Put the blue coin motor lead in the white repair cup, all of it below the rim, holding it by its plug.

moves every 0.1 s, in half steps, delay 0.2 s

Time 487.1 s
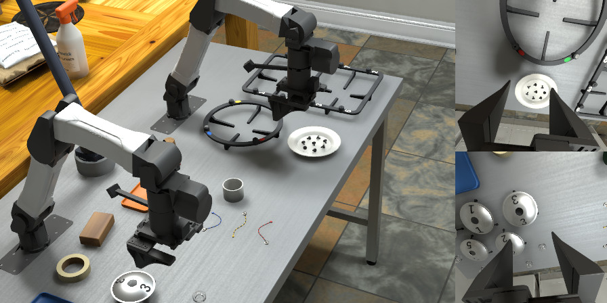C536 R443769530499600502552499586075 L519770657499600499551501586075

hold
L494498492
L485496479498500498492
L472492458496502496500
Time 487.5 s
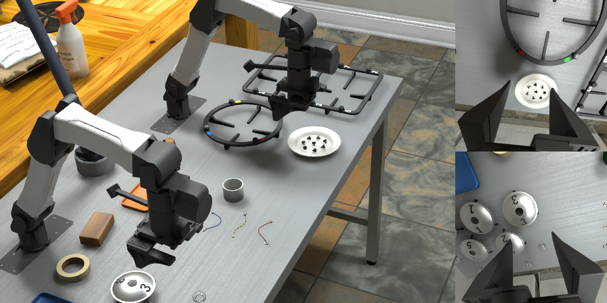C536 R443769530499600502552499586075 L518770656499600499551501586075

L456488433496506496493
L441490414496508496500
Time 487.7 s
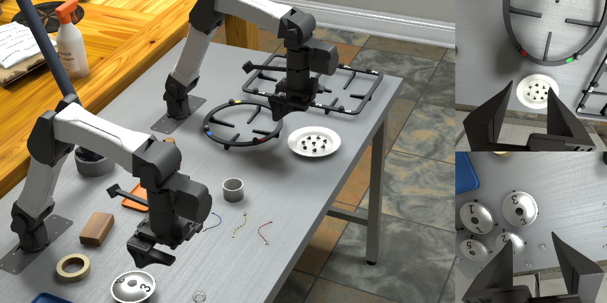C536 R443769530499600502552499586075 L517770654499600499551502586067

L433496406498508498493
L432498402500506500500
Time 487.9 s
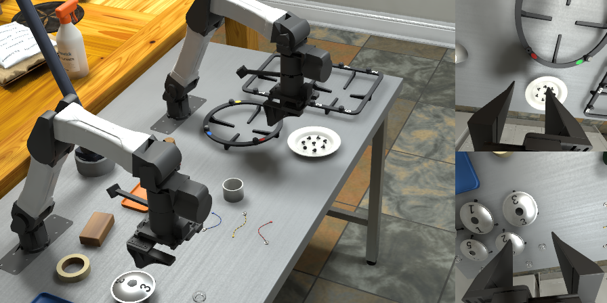C536 R443769530499600502552499586075 L512770647499600499554502584060

L432498400500506500492
L430506402502508498500
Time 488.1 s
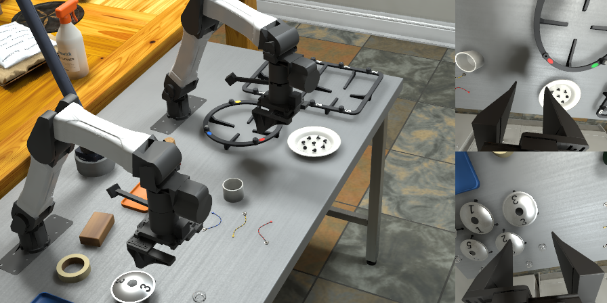C536 R443769530499600502552499586075 L505770638499600498556502583053

L427514406502508498491
L429520406502508498500
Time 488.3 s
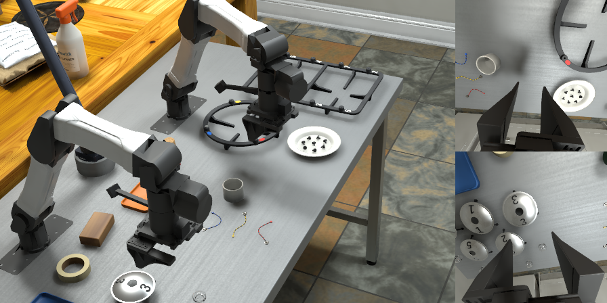C536 R443769530499600502552499586075 L499769628500600497558502581045

L430520404502508498490
L431522410502506498500
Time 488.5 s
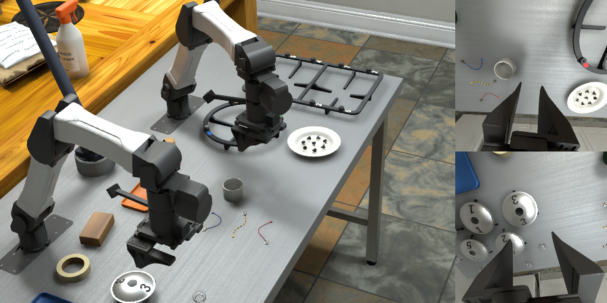C536 R443769530499600502552499586075 L492771619500600497561502580036

L435526416502506498494
L442534428502506498500
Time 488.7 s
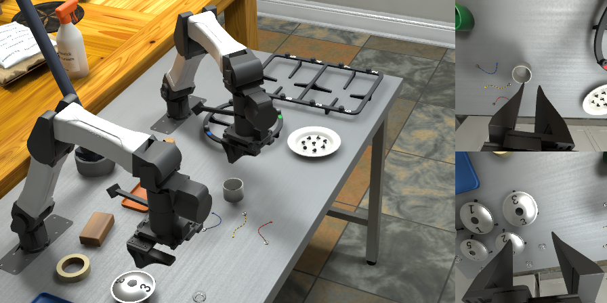C536 R443769530499600502552499586075 L485772609501600496563502578026

L451540441502506498500
L465544454
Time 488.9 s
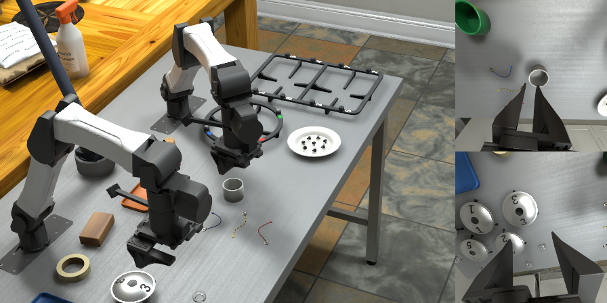C536 R443769530499600502552499586075 L479774601501600495565503576020

L478546465504502498500
L487540479
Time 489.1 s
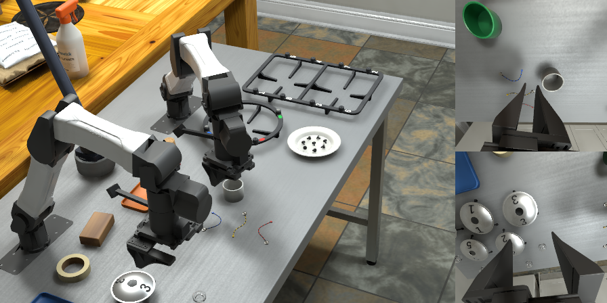C536 R443769530499600502552499586075 L474778595501600495566503575020

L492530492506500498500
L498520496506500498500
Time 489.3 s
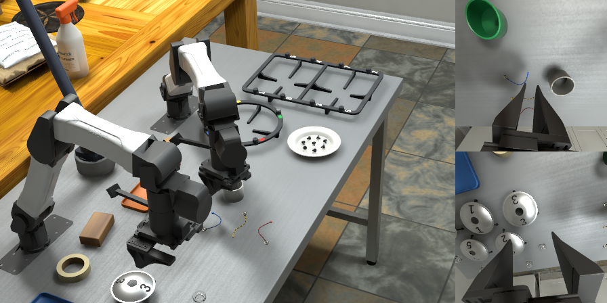C536 R443769530499600502552499586075 L473782592501600495567503575020

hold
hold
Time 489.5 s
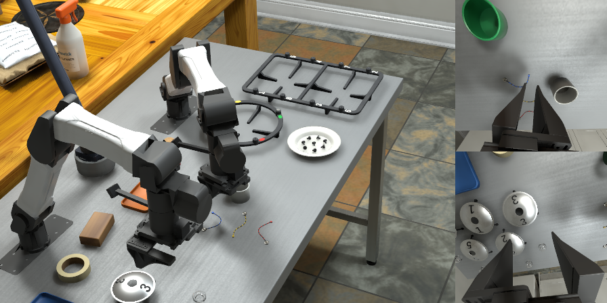C536 R443769530499600502552499586075 L472783591501600497567502574020

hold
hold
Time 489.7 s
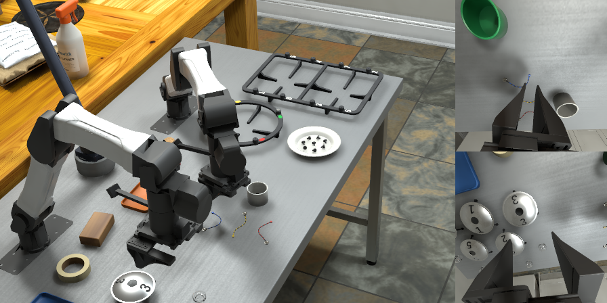C536 R443769530499600502552499586075 L472784591501600497567501574020

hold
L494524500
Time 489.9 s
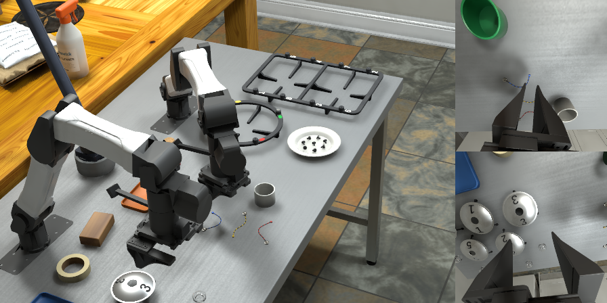C536 R443769530499600502552499586075 L472784591501600497567502574020

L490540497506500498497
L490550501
